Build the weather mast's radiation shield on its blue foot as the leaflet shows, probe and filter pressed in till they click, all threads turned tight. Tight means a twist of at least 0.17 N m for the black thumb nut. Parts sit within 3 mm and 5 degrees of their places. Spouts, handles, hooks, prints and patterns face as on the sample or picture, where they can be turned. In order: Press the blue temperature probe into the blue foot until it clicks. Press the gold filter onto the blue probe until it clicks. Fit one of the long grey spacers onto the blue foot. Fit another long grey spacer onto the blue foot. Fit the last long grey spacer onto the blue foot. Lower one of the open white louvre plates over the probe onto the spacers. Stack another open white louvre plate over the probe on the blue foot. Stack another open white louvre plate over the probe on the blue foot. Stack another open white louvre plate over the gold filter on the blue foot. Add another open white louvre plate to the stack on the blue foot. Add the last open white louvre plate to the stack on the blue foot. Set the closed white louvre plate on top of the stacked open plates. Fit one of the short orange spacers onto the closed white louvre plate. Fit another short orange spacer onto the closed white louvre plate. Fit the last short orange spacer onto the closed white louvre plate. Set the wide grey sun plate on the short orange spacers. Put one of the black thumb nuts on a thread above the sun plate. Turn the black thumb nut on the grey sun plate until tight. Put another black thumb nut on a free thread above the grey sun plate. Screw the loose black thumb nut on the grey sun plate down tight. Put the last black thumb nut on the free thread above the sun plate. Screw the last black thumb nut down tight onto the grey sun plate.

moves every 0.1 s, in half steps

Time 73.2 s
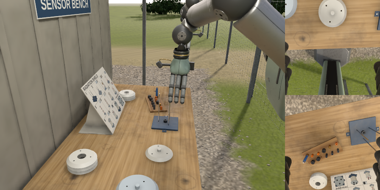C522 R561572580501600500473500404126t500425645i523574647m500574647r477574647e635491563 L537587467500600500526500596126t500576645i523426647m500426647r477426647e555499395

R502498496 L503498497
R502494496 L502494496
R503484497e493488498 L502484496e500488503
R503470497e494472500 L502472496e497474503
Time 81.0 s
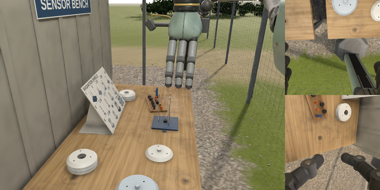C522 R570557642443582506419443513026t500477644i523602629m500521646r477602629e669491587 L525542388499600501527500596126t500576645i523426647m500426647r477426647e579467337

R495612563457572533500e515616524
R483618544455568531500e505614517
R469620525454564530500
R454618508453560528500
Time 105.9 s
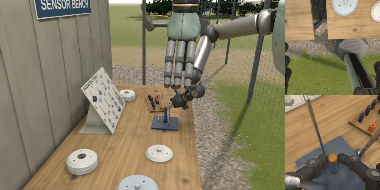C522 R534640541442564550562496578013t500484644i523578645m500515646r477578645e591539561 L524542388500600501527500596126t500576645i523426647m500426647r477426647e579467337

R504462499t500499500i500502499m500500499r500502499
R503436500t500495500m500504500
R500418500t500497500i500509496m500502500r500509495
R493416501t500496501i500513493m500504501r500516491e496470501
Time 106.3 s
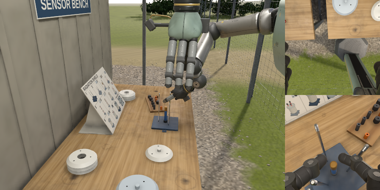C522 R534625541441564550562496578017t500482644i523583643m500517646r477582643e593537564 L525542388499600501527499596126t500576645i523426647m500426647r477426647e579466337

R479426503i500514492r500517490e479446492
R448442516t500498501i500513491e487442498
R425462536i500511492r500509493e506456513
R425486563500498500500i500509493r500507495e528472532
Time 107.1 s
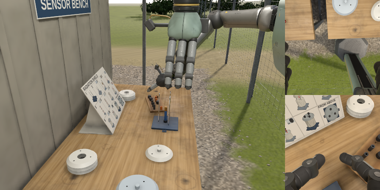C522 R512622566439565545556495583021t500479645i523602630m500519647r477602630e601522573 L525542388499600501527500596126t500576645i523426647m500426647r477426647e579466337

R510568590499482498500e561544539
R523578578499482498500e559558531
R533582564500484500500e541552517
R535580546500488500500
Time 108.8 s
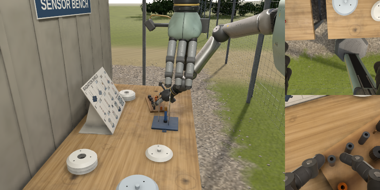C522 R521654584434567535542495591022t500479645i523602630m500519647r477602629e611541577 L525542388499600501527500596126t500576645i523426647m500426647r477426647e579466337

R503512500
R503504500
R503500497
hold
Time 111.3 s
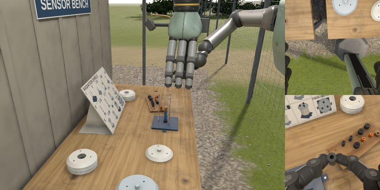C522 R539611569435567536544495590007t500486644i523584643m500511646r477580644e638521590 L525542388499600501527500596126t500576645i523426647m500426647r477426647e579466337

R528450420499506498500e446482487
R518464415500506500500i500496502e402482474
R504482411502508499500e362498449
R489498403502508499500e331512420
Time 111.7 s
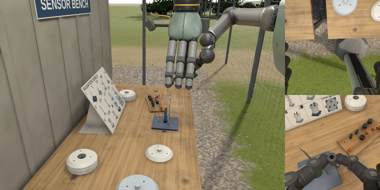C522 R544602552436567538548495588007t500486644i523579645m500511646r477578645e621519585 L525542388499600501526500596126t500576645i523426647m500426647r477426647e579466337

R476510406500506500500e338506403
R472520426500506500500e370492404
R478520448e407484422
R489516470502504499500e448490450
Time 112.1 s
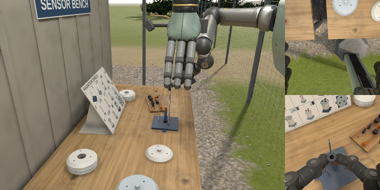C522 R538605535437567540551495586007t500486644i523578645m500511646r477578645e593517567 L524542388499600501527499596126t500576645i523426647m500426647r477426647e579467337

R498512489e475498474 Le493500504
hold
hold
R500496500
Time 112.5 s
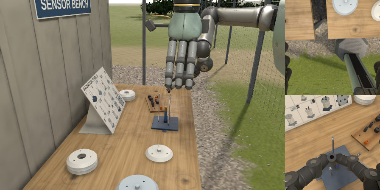C522 R537607534438567541551495586007t500486644i523578645m500511646r477578645e590517564 L525542388499600501527500596126t500576645i523426647m500426647r477426647e579467337

hold
R505500493498500501500
R509504489497500503500e493498492
R511508491497500503500e488492489
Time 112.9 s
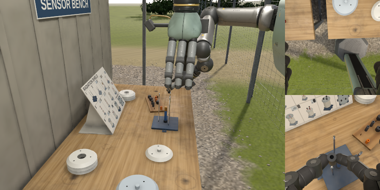C522 R537608533438567541552496586007t500486644i523578645m500511646r477578645e589517563 L525542388499600501526500596126t500576645i523426647m500426647r477426647e579467337

R508510493e488492486
R505510496e488490486
R504506499e489492491
R503506500e491492492
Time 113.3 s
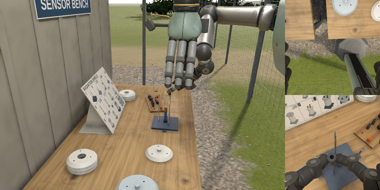C522 R538610532437567540552497586007t500486644i523578645m500511646r477578645e587515560 L525542388499600501527500596126t500576645i523426647m500426647r477426647e579467337

R503508500e489492491
R504510502e492496494
R504510499
R503508500
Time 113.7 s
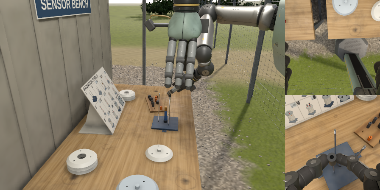C522 R538612532437567540552497586007t500486644i523578645m500511646r477578645e585514558 L525542388499600501527500596126t500576645i523426647m500426647r477426647e579467337

hold
hold
R504500499
R504510499
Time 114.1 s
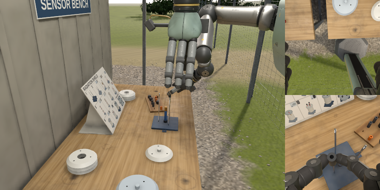C522 R538613532437567540552497586007t500486644i523578645m500511646r477578645e585515558 L525542388499600501527500596126t500576645i523426647m500426647r477426647e579467337

R503524500
R503546500
R503564500500500503500e503552503
R501576502e513566515
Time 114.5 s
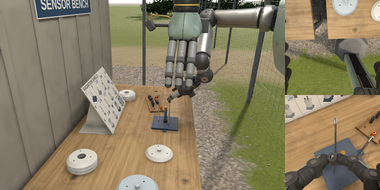C522 R538623532437566541552497586007t500486644i523577645m500511646r477578645e585522558 L525542388499600501527499596126t500576645i523426647m500426647r477426647e579467337

R501576502e520564517
R503576500e516554510
R501574502e505538496
R501576502e498534486
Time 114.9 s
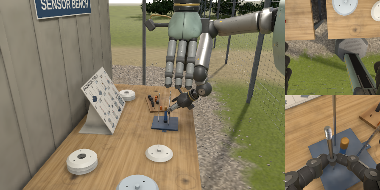C522 R538640532437566541552497585007t500486644i523577645m500511646r477578645e589535559 L525542388499600501527500596126t500576645i523426647m500426647r477426647e579467337

R500572500e489528478
R500562500e486524472
R501548502e493522480
R501530502e498516489
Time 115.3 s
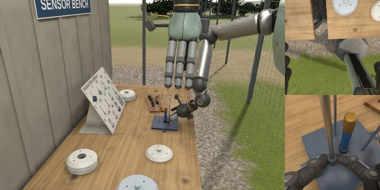C522 R538653532437566541552497585007t500486644i523577645m500511646r477578645e587542555 L525542388499600501527499596126t500576645i523426647m500426647r477426647e579467337

R501520502e500512494
hold
R501502502
hold
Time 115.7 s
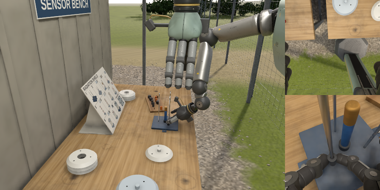C522 R538656532437566540552497586007t500486644i523577645m500511646r477578645e588543555 L525542388499600501527500596126t500576645i523426647m500426647r477426647e579467337

hold
R501500502t500509496m500488495
R501502502t500503499m500496499
R501502502t500499500m500501500
R503500500
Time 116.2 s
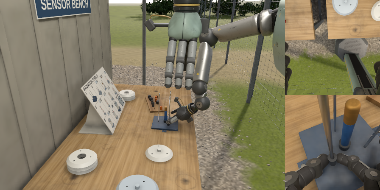C522 R538657532437566540552497586009t500486644i523577645m500513646r477578645e587543554 L525542388499600501527499596126t500576645i523426647m500426647r477426647e579467337

R510490496t500499500
R520480490t500499500m500500499
R532464488t500497500m500502500
R540448491t500496500i500505498m500505500r500504498
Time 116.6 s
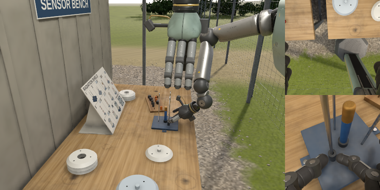C522 R541653530437566540552497586011t500484644i523577645m500513646r477578645e590543557 L525542388500600501527499596126t500576645i523426647m500426647r477426647e579467337

R537428512500498500500t500496500i500514492r500514492
R532418536i500515491r500516490
R522414555500498500500t500498501i500513491m500502501r500513492
R516418566502498499500i500513491r500511492e532406549
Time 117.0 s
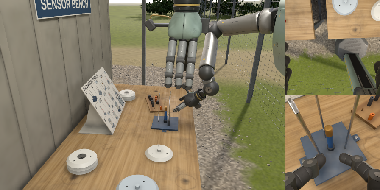C522 R548636536436567539550497586019t500481644i523591638m500518646r477592637e598533570 L525542388499600501527499596126t500576645i523426647m500426647r477426647e579467337

R508424576502496499500r500508494e549394550
R502434584t500499500i500507494r500507494e573408559
R493446589500496500500i500503497e608448565
R486458593r500503498e619484563
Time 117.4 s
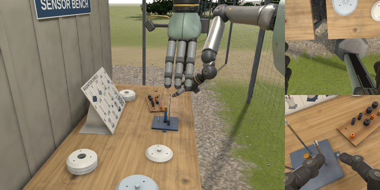C522 R548622554436567538548496587021t500479645i523600632m500519647r477601630e614514582 L525542388500600501526499596126t500576645i523426647m500426647r477426647e579467337

R474476598501496502500i500504496e608510547
R461494598501494502500i500504496e577524530
R454520591502494499500e544540514 Le495502504
R446536584502496499500e514544504
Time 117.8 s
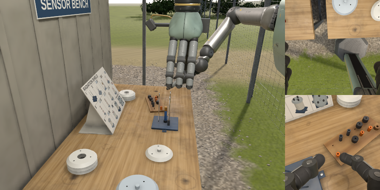C522 R540621575435567536546496589022t500479645i523599632m500519647r477603629e632519589 L525542388499600501526500596126t500576645i523426647m500426647r477426647e579467337

R444552570e486552493
R445564562501496502500e463550485
R449572548i500504496
R451574538502496499500
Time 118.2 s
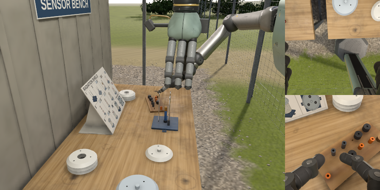C522 R528634589434567535543495590022t500479645i523599633m500519647r477602629e626529587 L525542388499600501527500596126t500576645i523426647m500426647r477426647e579467337

R456570526
R464562516
R478544506i500504496
R490526501
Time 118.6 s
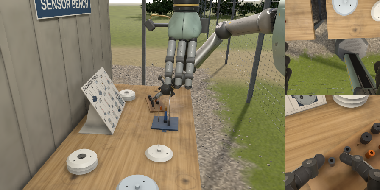C522 R520647594435567535542495590022t500479645i523598633m500519647r477602629e616537580 L525542388499600501527500596126t500576645i523426647m500426647r477426647e579467337

R497510500
hold
Ri500504496
hold
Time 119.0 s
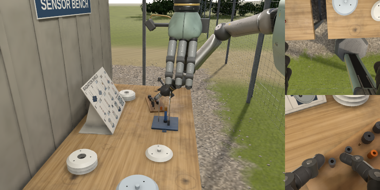C522 R519649594435567535542495590022t500479645i523598633m500519647r477602629e615539580 L525542388499600501527500596126t500576645i523426647m500426647r477426647e579467337

R502500499
R502508499
R502516499500498500500i500504496
R503524497
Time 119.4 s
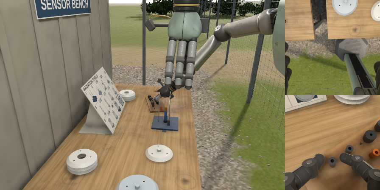C522 R519651594434567534542495591022t500479645i523598633m500519647r477602629e614540579 L525542388499600501527500596126t500576645i523426647m500426647r477426647e579467337

R503528497
R502522499
R502512499i500504496
R502504499
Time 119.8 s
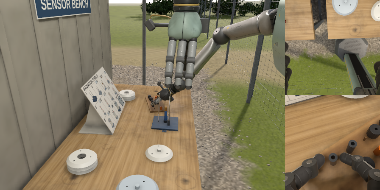C522 R519656594434567534542495591022t500479645i523597634m500519647r477602629e612544577 L525542388499600501527500596126t500576645i523426647m500426647r477426647e579467337

hold
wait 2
R503500500t500503500i500505495m500496500
R503502500t500505500m500494500
Rt500505500
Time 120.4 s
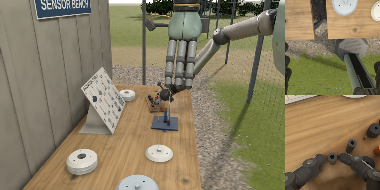C522 R519657594434567534542495591017t500481645i523597634m500516647r477602629e612544576 L525542388499600501527500596126t500576645i523426647m500426647r477426647e579467337

R502500499t500505500m500495500
Rt500503500m500499500
Rt500504498i500504496m500493497
R502494499t500508497i500501499m500486494r500497503
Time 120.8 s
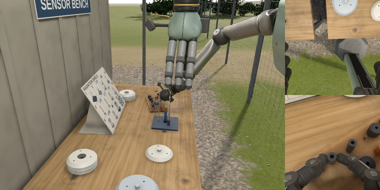C522 R519657594434567534542495591010t500485645i523598634m500513647r477602629e612545576 L525542388499600501527500596126t500576645i523426647m500426647r477426647e579467337

R503490500t500512495i500498502m500480491r500493506
R503482500i500496503r500492506
R503470497t500512495i500495503r500493506
R505446488i500495503r500494505
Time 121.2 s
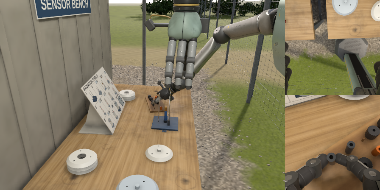C522 R519653594434567534542495591007t500485645i523593637m500510646r477595636e613542578 L525542388499600501527500596126t500576645i523426647m500426647r477426647e579467337

R512428474i500494504r500493504
R524422452i500493504
R531424433
R535424421i500494503r500502499
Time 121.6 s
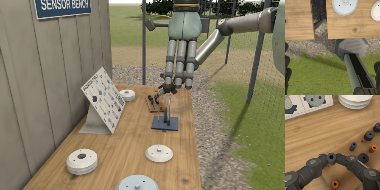C522 R524638584434567534542495591007t500485644i523585642m500510646r477585643e621532584 L525542388499600501527500596126t500576645i523426647m500426647r477426647e579467337

R535428421500498500500i500494503
R536428420
R535428421i500495502
R535428424500498500500e508474503
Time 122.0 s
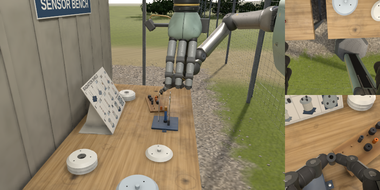C522 R531622567434567533541495591007t500485644i523580644m500510646r477588640e627525587 L525542388499600501527500596126t500576645i523426647m500426647r477426647e579467337

R534428427
R530438437
R523450448500500500500
R516470464
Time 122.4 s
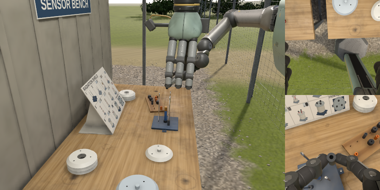C522 R537608553433567533540495592007t500485644i523578645m500510646r477589640e627521588 L525542388499600501527500596126t500576645i523426647m500426647r477426647e579467337

R510486478
R506494489500500500500
hold
hold
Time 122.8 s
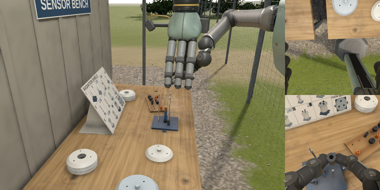C522 R538606550433567533540495592007t500485644i523578645m500510646r477589640e625521587 L525542388499600501527500596126t500576645i523426647m500426647r477426647e579467337

hold
hold
hold
R502500499
hold
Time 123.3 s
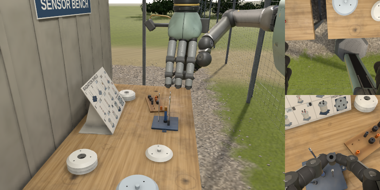C522 R538607550433567533540495592007t500485644i523578645m500510646r477589640e625521587 L525542388499600501527500596126t500576645i523426647m500426647r477426647e579467337

hold
hold
R513504497497500500500
R520510493
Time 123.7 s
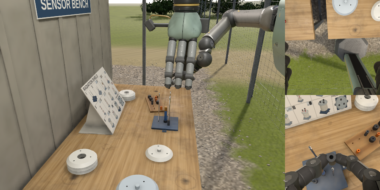C522 R540608550433567532540496592007t500485644i523578645m500510646r477589640e626521587 L525542388499600501527500596126t500576645i523426647m500426647r477426647e579467337

R517514495497500500500
R509514498497500500500
R504512499t500513495m500484493
R502508499
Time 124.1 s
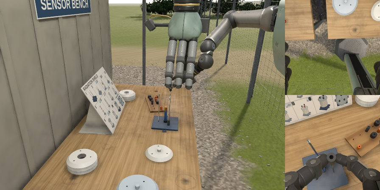C522 R541611549434568531540497592007t500486644i523578645m500511646r477589640e627523588 L525542388499600501527500596126t500576645i523426647m500426647r477426647e579467337

R502508499
R502508499
R503510500
R503510500
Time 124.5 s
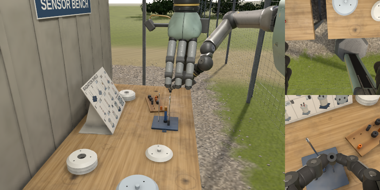C522 R541613549434568531540497592007t500486644i523578645m500511646r477589640e627524588 L525542388499600501527500596126t500576645i523426647m500426647r477426647e579467337

hold
hold
hold
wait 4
R502508499
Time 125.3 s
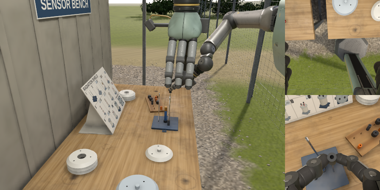C522 R541614549434568531540497592007t500486644i523578645m500511646r477589640e627524587 L525542388499600501527500596126t500576645i523426647m500426647r477426647e579467337

R502524499
R503546500
R503564500
R502574499
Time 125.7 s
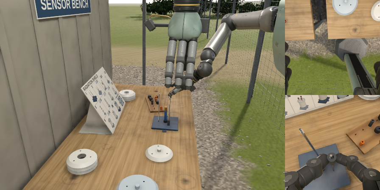C522 R541623549434568531540497592007t500486644i523578645m500511646r477589640e624527586 L525542388499600501527500596126t500576645i523426647m500426647r477426647e579467337

R501576502
R503578500
R503578500
R503576500
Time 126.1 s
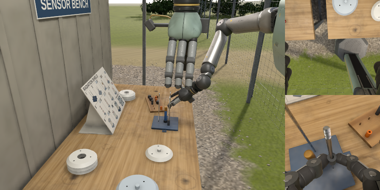C522 R541640549434568531540497592007t500486644i523578645m500511646r477589640e616534582 L525542388499600501527500596126t500576645i523426647m500426647r477426647e579467337

R503574500
R503560500
R503546500
R503532500
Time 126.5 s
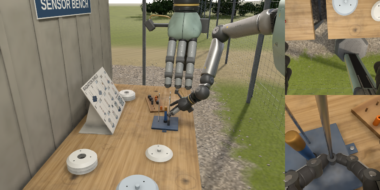C522 R541654549434568531540497592007t500486644i523578645m500511646r477589640e610542576 L525542388499600501527500596126t500576645i523426647m500426647r477426647e579467337

R501520502
R501508502
hold
hold
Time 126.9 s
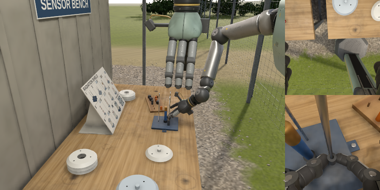C522 R541657549433568531540497592007t500486644i523578645m500511646r477589640e610544575 L525542388499600501527500596126t500576645i523426647m500426647r477426647e579467337

R501502502t500506498m500491497
R503504500t500499500m500499500
Rm500501500
R503502500
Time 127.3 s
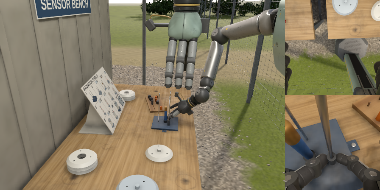C522 R541657549433568531540497592010t500484645i523578645m500512647r477589640e609544575 L525542388499600501527500596126t500576645i523426647m500426647r477426647e579467337

R510494496t500499500m500501500
R520482493m500501500
R530470489t500495500i500502499m500505500r500501499
R537464494i500512494m500506500r500507495
